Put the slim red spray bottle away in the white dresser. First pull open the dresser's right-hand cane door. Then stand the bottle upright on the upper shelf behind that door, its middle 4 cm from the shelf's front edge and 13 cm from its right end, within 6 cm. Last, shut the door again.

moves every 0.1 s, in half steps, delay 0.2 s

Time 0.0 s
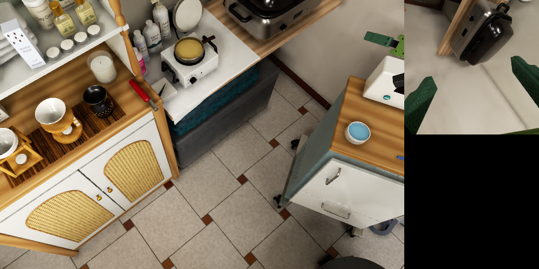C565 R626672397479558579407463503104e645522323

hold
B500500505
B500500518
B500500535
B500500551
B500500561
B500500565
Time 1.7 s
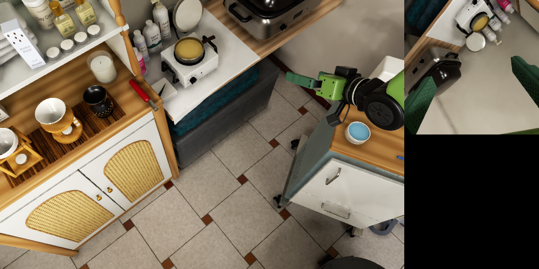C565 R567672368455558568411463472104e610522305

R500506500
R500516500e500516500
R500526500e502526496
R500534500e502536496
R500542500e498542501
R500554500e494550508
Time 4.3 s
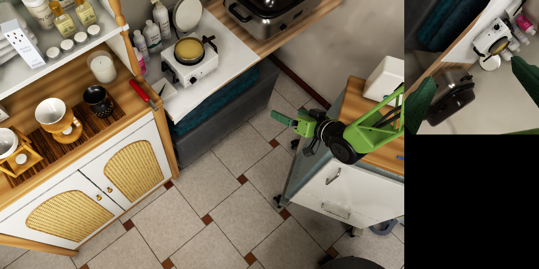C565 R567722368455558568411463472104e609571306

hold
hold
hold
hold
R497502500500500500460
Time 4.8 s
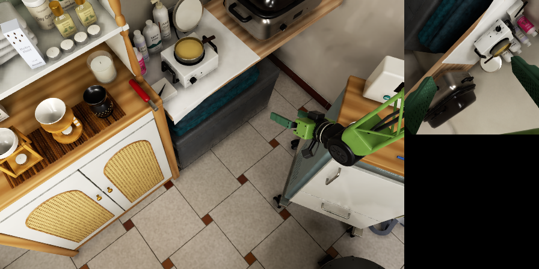C565 R567724368455558568411463472104e610574305

R487510497496500501460
R476520494491502502460
R459534488481504503460
R441548482474506503472
R436552480470510504500
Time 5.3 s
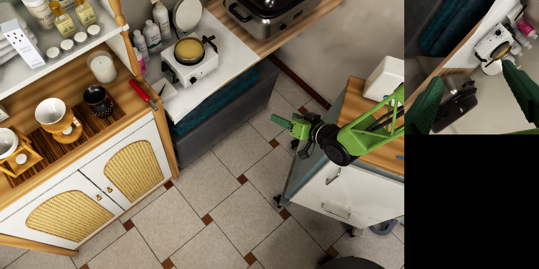C565 R564727367455561565412460475071e608575305

R436552480467514504500
R442548481464516504500
R445546481466518503500
R449544483467518501500
R448544481467520498500
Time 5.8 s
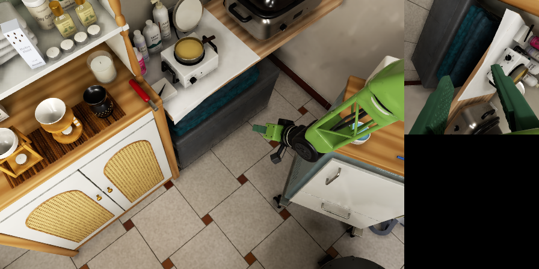C565 R547741362459576550412453499050e596581305

R449544483469522497500
R448542481471522496500
R449544483469524494500
R451542481471524493500
R455540483476524494500
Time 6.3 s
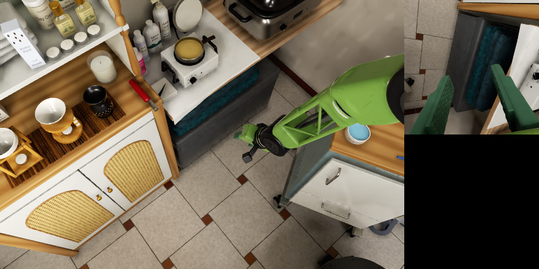C565 R533753357469589533414459530050e584588305

R456536485479522494500
R457536483480522491500
R452538483480526488500
R448542481478528490500
R443544482479530494500
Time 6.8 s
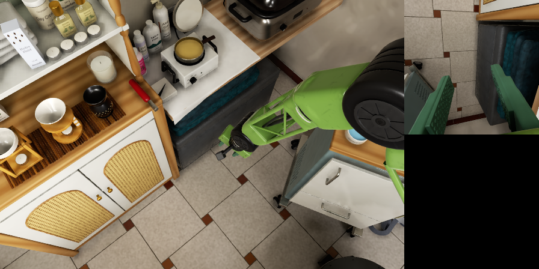C565 R520763353481597517422475557050e572598307

R439544483483532501500
R433546483485532507500
R432546484488532510500
R432546484489534512500
R432546484487534513500
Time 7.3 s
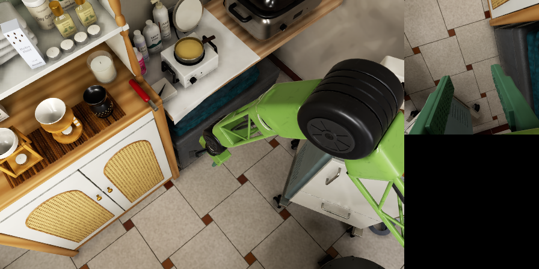C565 R504776348485599505442487581050e559612308

R430546485486534512500
R430546485486534512500
R431544482487534513500
R433544485487534513500
R430546485487534513500
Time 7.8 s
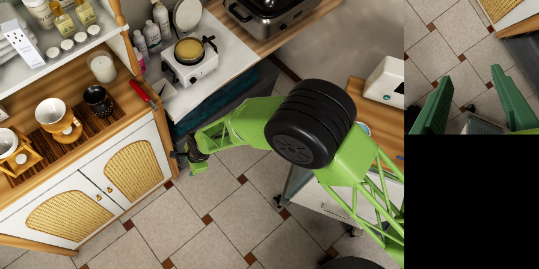C565 R485788344476597500472494596050e548626309

R429546486487534513500
R429546486486534512500
R430544488486534512500
R432544487487534513500
R430546485487532513500
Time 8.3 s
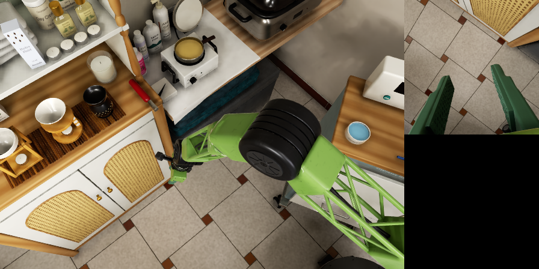C565 R466801340465594497505505600050e538641308

R429546489486532512500
R429544489486534512500
R430544488487534513500
R430544488486534514500
R430546491486534514500
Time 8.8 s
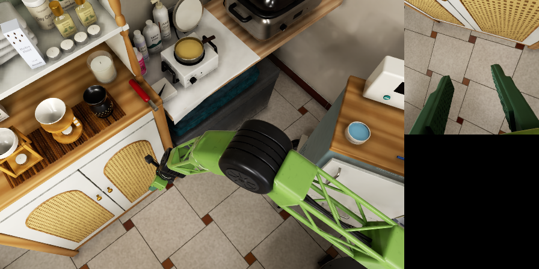C565 R446813336455589498534520592050e528657306

R429546489486532514500
R427544488486532514500
R427546491486532514500
R426548489486532514500
R422550487486530514500
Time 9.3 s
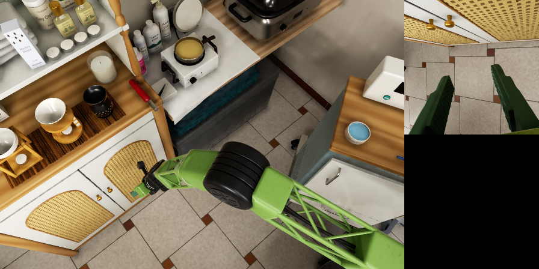C565 R427826332444583501557537573050e520675301

R420550489489526515500
R433542491493518514500
R455528493496512511500
R476512499
hold
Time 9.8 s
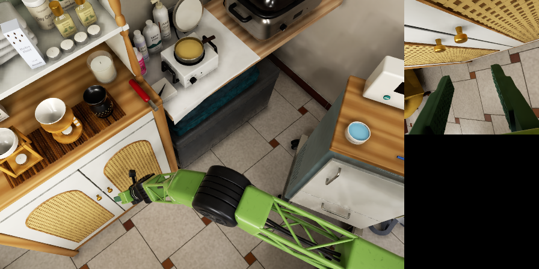C565 R408838329435576506566552554050e513697294

R498502501
hold
hold
R490506506500500500497
R477512514
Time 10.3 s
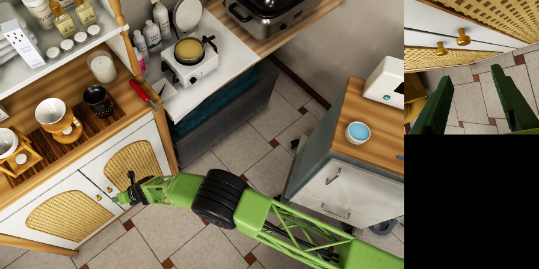C565 R406839329434575507566553553050e512701293

R469520518
R461522522
R460526523
R461524522
R463520521
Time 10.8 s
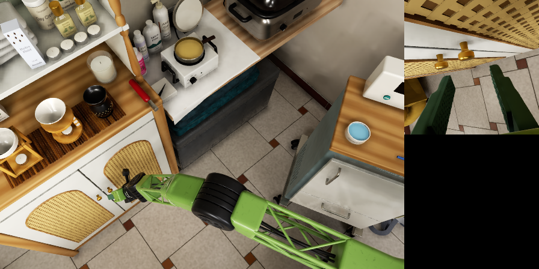C565 R398844333434575507566553553047e512710294

R473516517
R482510513
hold
hold
hold
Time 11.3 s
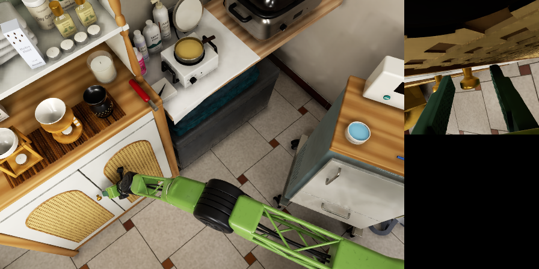C565 R391848337434575507566553553047e512725294

R498502501500500500460
R500502500500500500460
R500500500500500500460
R500498500500500500462
hold
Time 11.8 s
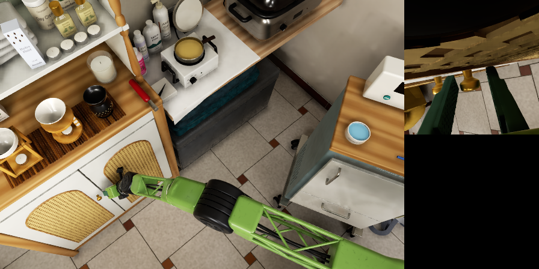C565 R391848337434575507566553553031e512726294

hold
hold
hold
R506502495500498500500
R513500487500494500500
R525500474500488500500
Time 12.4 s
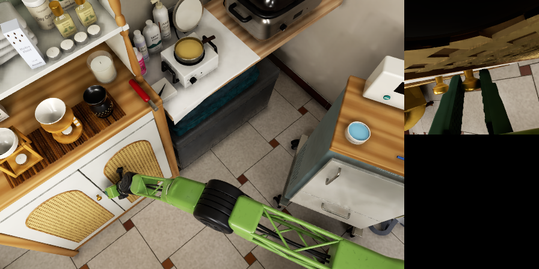C565 R391848337434575507566553553021e512726294

R539502462500482500500
R554502452500474500500
R570502444499468498500
R583502441499464498500
R592502442499464498500
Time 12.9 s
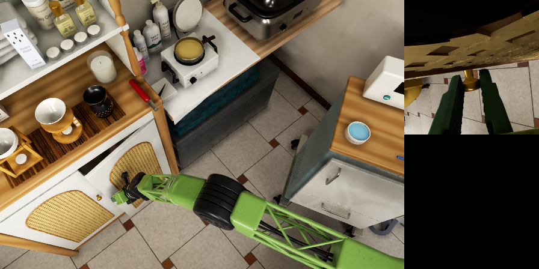C565 R401848328433574496555553564021e512717295

R595502449499464498500
R599502456500462497500
R603502464500462497500
R606502471500462497500
R605502480500462497500
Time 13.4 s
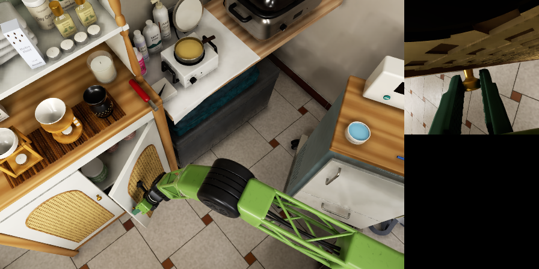C565 R426848313439574473529553579021e516703301

R606502487500462497500
R607502494500462497500
R609502503499462498500
R607502510499462498500
R606502518502462499500
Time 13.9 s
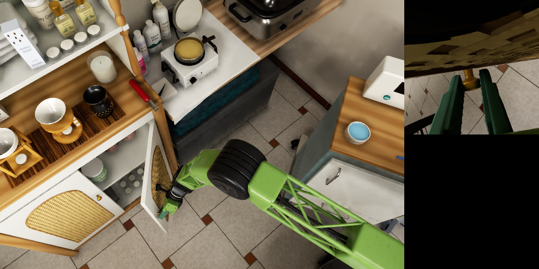C565 R454848309453575453499553585021e523695312

R604502525502462499500
R602502532502464499500
R599502540502464499500
R597502547500462500500
R590502552499464498500
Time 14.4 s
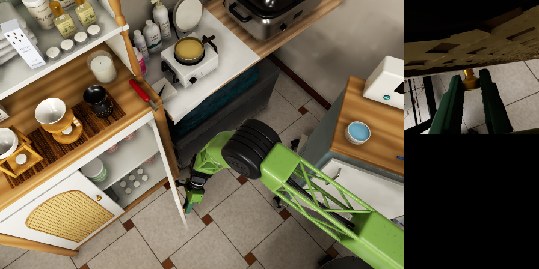C565 R482848315472575440470553579021e532693325

R580502553502466499500
R561502545502474499500
R540502532502482499500
R520502517502490499526
R508502506
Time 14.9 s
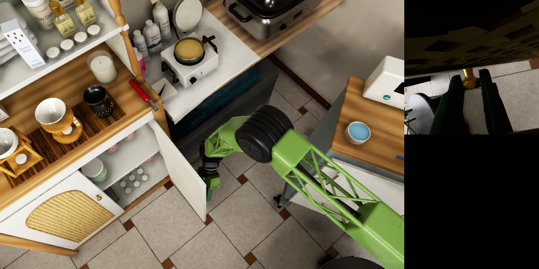C565 R504848327492574434448553566021e542695337

hold
hold
hold
hold
hold
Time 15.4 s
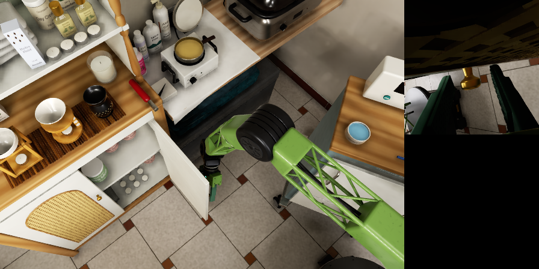C565 R505848329494575434446553565048e543695338

hold
R506496510
R516490523
R527476542500502500500
R533460556503504500500
R523434556506514501500
R507414549508524501500
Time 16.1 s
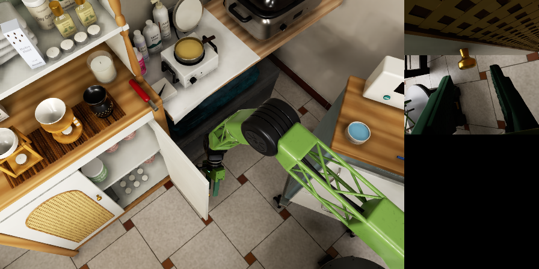C565 R510845335493575434447553566048e547693341

R490404537512528498500
R480400529514532498500
R475400526514536498500
R476400528513536500500
R476400528513534500500
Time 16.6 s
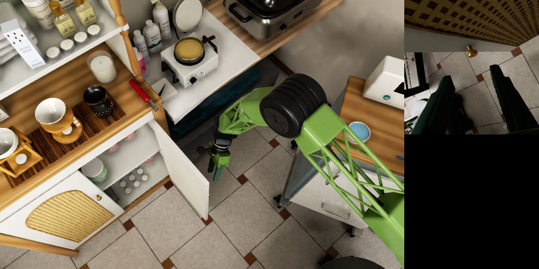C565 R509820346478581446465545582048e556668343

R478398526514534498500
R478400526514536498500
R477402529516536500500
R476400530514534501500
R475400529513534500500
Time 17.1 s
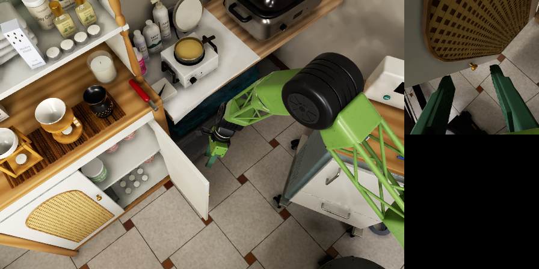C565 R503796353465587465493535593048e562639335

R470404533514536498500
R464404535514536498500
R455408537516534500500
R452414540516534500500
R451428538513532500500
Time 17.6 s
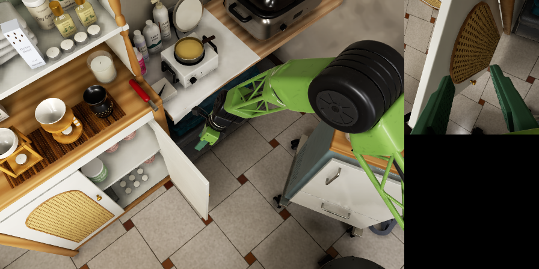C565 R494766363458590492528521594048e567616322

R451438535511528501500
R454450533510524499500
R456454529510522499500
R458460527510522499500
R461466528508520501500
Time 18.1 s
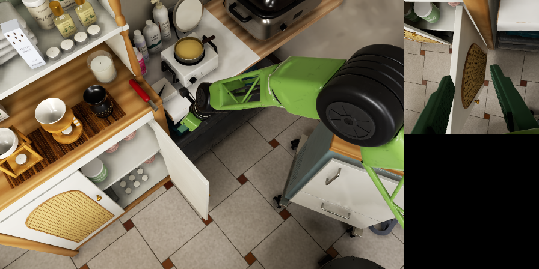C565 R481749373459590513552511585048e567607312

R458470527508520501500
R458472527508520501500
R453472528507520499500
R452472530507520499500
R448474531510520499500
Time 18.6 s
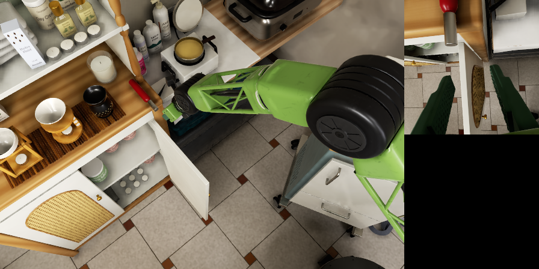C565 R470740380463589528567505574048e562608307

R437474534508518501500
R434474537506514501500
R448482528503508500500
R469488516
R485492507
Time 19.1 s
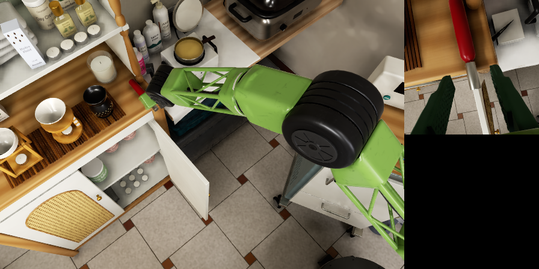C565 R454733389469587538578500563048e554616306

hold
R500502500
hold
hold
R500502503502500499496
R496506508
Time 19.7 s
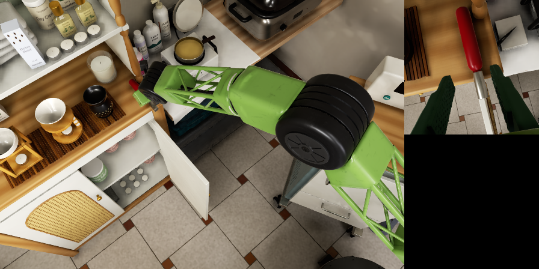C565 R451731391469587538578500563048e551619306

R488516517
R480532532500498500500
R472544544
R472552539501498502500
R478548526
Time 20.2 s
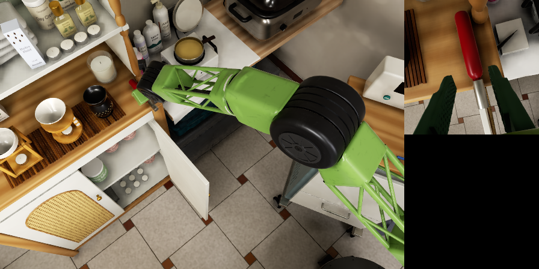C565 R449735395469587539578500563044e549624309

R486534517
R491526511
R494512505
hold
R501502502500500500500
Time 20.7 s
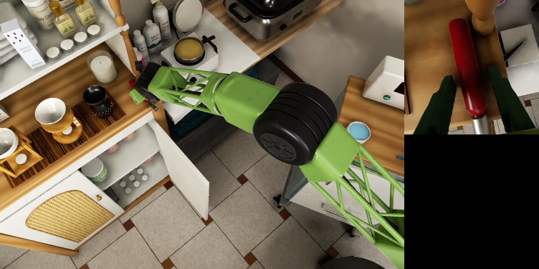C565 R444746402468587539577500564044e545637315

R500502500500500500460
R500500500500500500460
R500500500500500500460
R500500500500500500469
R500500500
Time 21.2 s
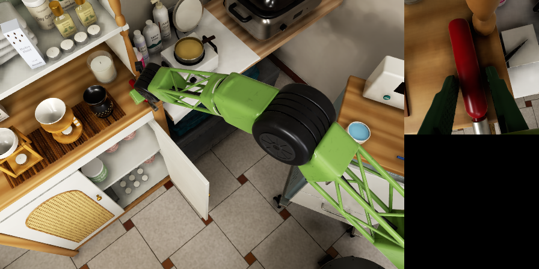C565 R444746402468586539577500564031e545638315

hold
hold
R502492496
R503484487
R505468478
R506458469
